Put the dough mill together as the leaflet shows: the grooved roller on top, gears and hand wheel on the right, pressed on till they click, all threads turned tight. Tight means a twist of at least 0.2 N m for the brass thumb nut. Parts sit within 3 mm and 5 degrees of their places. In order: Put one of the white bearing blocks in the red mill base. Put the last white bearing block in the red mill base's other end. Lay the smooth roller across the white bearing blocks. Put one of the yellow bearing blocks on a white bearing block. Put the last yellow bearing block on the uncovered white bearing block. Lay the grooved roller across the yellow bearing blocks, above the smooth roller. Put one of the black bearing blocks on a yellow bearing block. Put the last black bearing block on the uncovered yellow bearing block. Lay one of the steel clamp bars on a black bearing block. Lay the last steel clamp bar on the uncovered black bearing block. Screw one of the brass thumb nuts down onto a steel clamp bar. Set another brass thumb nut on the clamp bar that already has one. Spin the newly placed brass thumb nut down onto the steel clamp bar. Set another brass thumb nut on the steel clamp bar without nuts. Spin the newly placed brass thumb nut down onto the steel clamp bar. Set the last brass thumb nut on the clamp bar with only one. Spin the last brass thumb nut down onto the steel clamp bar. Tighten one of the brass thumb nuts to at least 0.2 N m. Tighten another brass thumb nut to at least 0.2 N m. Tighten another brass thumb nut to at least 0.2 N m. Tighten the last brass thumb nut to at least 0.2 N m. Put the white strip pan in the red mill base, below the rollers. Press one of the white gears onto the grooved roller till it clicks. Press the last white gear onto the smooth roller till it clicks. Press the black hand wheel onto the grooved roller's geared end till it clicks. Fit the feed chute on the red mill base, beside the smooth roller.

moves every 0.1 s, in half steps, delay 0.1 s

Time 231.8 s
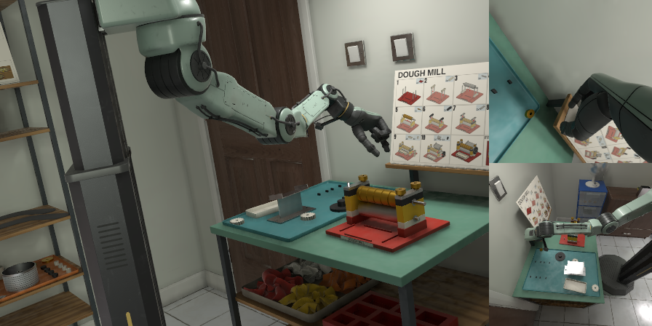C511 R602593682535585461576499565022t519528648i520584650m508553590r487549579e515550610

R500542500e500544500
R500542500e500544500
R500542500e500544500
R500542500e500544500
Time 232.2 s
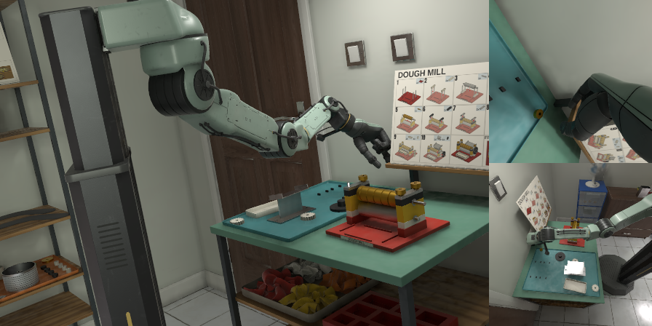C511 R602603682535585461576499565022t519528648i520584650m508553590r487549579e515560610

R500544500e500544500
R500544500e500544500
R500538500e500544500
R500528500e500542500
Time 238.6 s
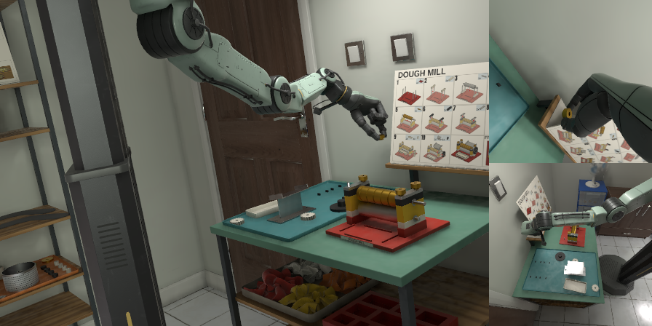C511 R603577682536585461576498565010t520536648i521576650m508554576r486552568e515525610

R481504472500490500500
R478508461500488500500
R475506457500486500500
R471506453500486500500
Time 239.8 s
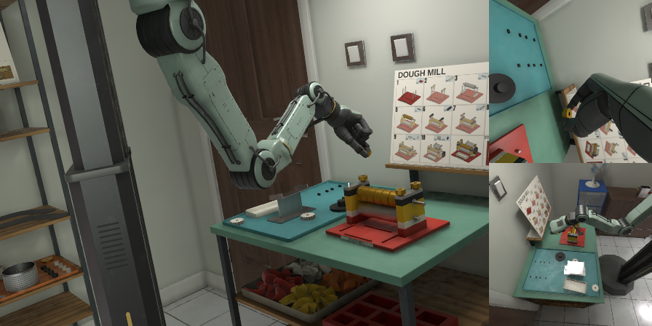C511 R580583646549585480542497591010t520536648i521576650m508554576r486552568e493569568

R444516407498470502500
R444518405498470502500
R446516409500472502500
R447516414500474500500
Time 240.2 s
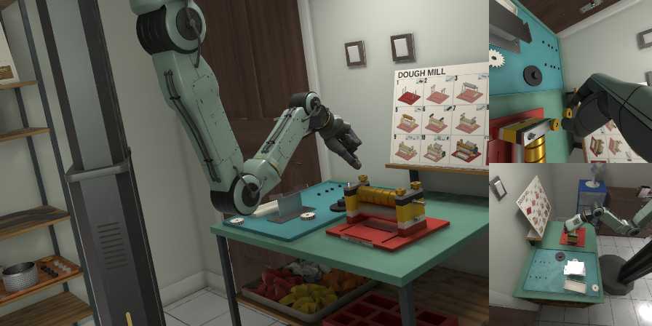C511 R568587626553585491521497598010t520536648i521576650m508554576r486552568e480576549

R459516431498478500500
R471518451498484502500
R485512474
R495506491
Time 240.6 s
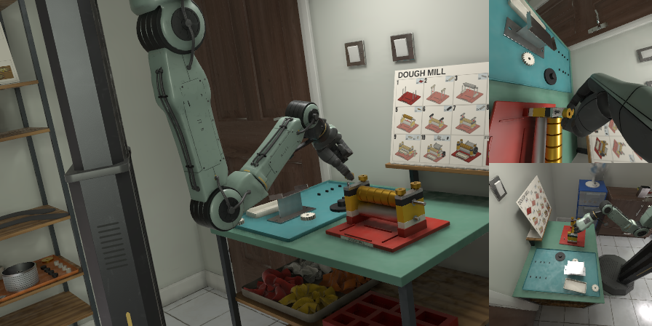C511 R561590615553585498508498600010t520536648i521576650m508554576r486552568e471578539

hold
hold
hold
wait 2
R499506506500498500500
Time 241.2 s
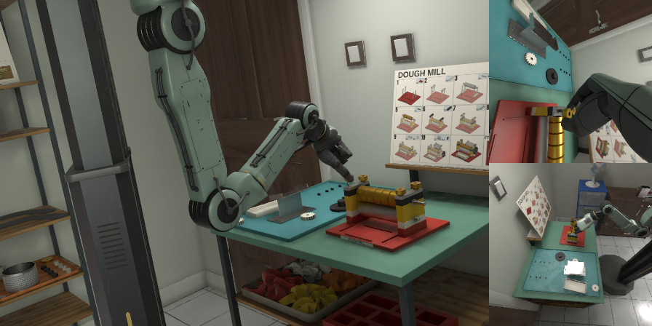C511 R561590615553585497509498600010t520536648i521576650m508554576r486552568e471578539

R497514512
R497518510
R498518504500504500500
R502514502500524500500
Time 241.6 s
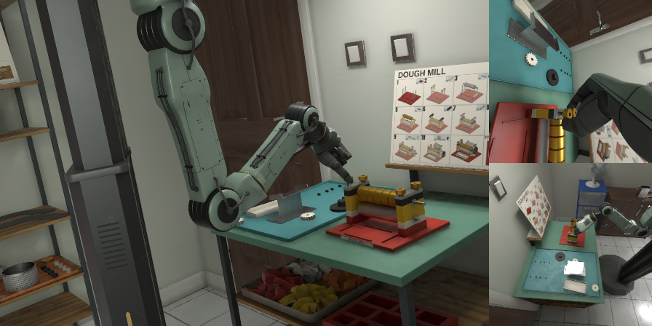C511 R560593617553585497508498600010t520536648i521576650m508554576r486552568e471578539

R502504504500546500500
R502504504500558500500
R504504504500560500500
R506502505500560500500
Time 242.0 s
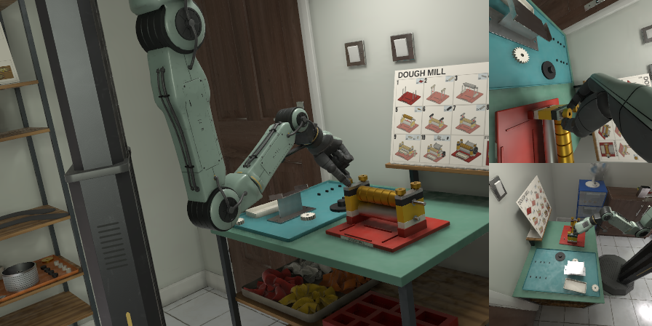C511 R560594617549585480541498591010t519536648i521576650m508554576r486552568e472578542

R506502505500566500500
R508502505498574500500
R508502505498578500500
R508502503498582500500
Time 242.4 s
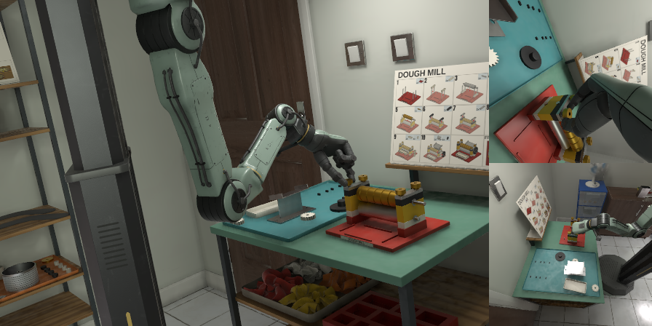C511 R561594617532585458581498559010t519536648i521576650m508554576r486552568e478575556

R510502503498584500500
R510502501500582500500
R508502499500566500500
R504500498498534502500
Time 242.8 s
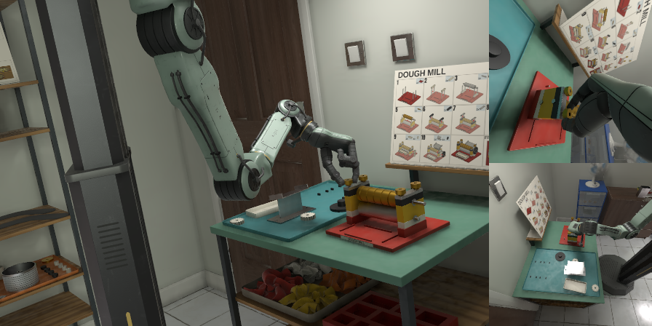C511 R561594618503585448600497501010t519536648i521576649m508554576r486552568e488568574

hold
R500502498500500500500
hold
hold
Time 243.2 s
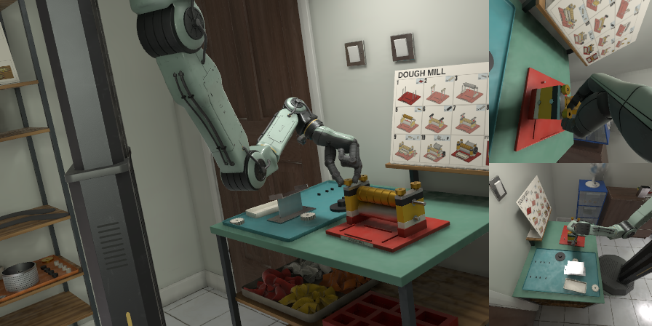C511 R561594618498585447600498493010t519536648i521576649m508554576r486552568e489567575

Rt501508498i501493498
Rt500501500i500499500
Rt500499500i500501500
hold
Rt500499500i500501500
Rt500499500i500501500
Rt500497500i499503500
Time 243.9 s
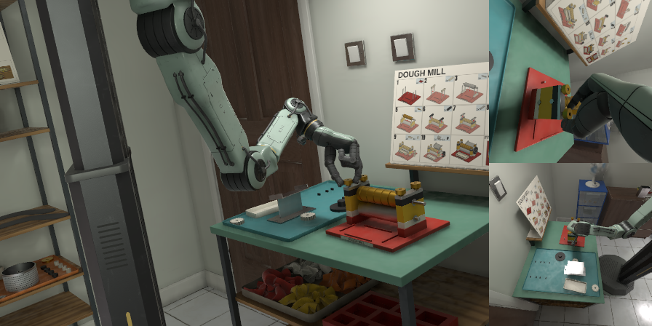C511 R561594617498585447600498493016t519532649i521579650m508554576r486552568e489567575

Ri500502500
Ri500502500m500499503r500499503
Rm500499507r500498507
R500500498510500499500i499502500m500500507r500497508
R501498494528500499500m499500507r500498507
R501498490542500499500m499501504r500499505
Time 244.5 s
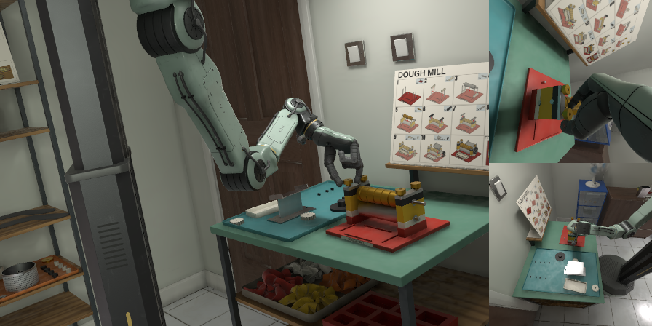C511 R561594618498586449600498493017t519531648i521581650m508553582r487549574e489568574

R499496488549500497500t501499500m500500503
R499498490551500498500m500500502r500500502
R499500490551500498500m500500502
R492500485538500498500m500500502
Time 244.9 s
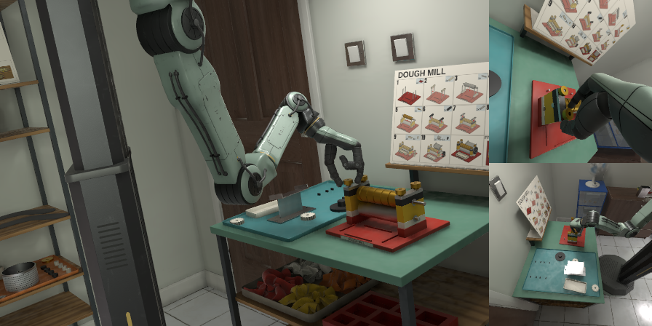C511 R561594617500599487600499493019t520530648i520582650m508553587r487548579e483574558

R475498475518496500500
R459496473506494501500m500499502
R453498485500492500500i500499500
R455502505498492500500
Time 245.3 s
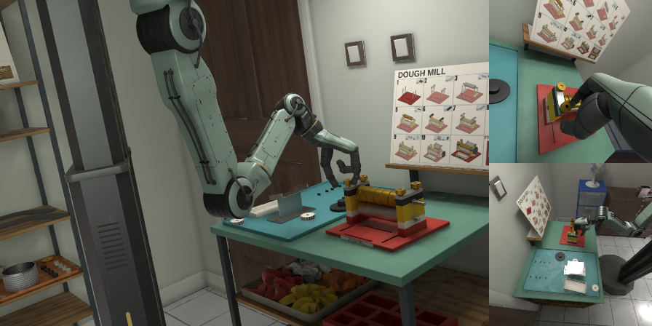C511 R555594613500600501600500495020t520530648i519586650m508553589r487548580e476577549

R464502530500492500500i501494499
R487500549500490502500i501493499
R518502552500490502500
R541504531498490502500
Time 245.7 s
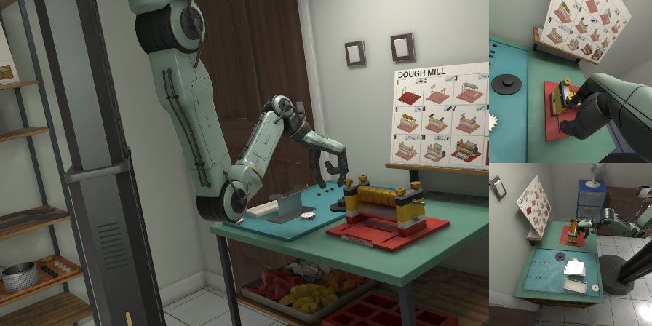C511 R549594617500600501600500501017t520530648i520579649m508552589r487548580e476577550

R546502499500490500500i500503501
R537498474500492500500i499504501
R523498458500494500500i499506501
R503502452500494500500i498504500
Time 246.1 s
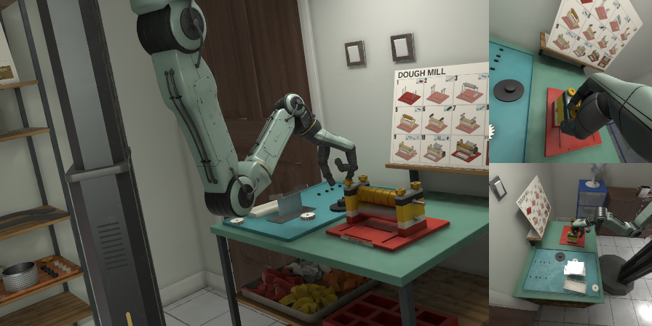C511 R558594619500600500600500509018t520530648i521583650m508552589r487548580e480576552

R481502458500492500500i498498500
R465500472498492500500
R454500495498494500500i500494499
R460502520500492500500i500492499
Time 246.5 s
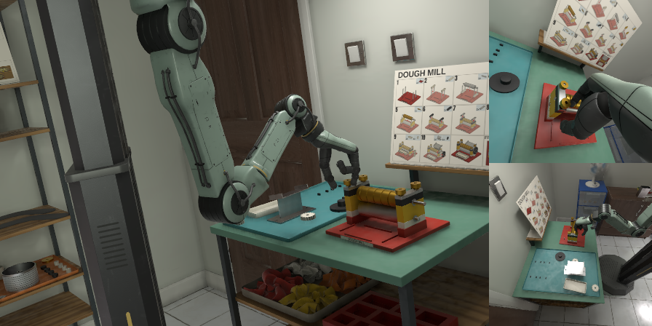C511 R555594611500600501599500513021t520530648i519589651m508552589r487548580e475577546

R479502542500492500500i500494499
R504502551500490500500i500497499
R532502538498490502500i499501500
R547502511500492502500
